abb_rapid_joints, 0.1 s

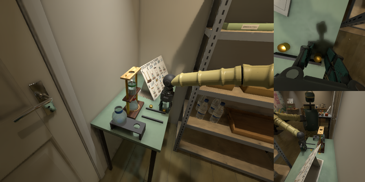R joints 119 44 51 105 106 68 80, 740 -244 721, 0 0 -100, -49 -87 0, 45. Torso joints 404. Head -3 33. Camera 139 -5 1273, 84 -4 -54, -5 -100 0
MoveAbsJ [119.0,44.5,50.7,104.8,106.0,68.2,79.8], vmax, fine, tool0;
g_MoveTo 44.5;
Set_torso [403.7];
Set_head [-3.0,33.0];

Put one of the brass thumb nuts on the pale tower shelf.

MoveAbsJ [118.9,44.5,50.7,104.8,106.0,68.2,79.7], vmax, fine, tool0;
g_MoveTo 4.5;
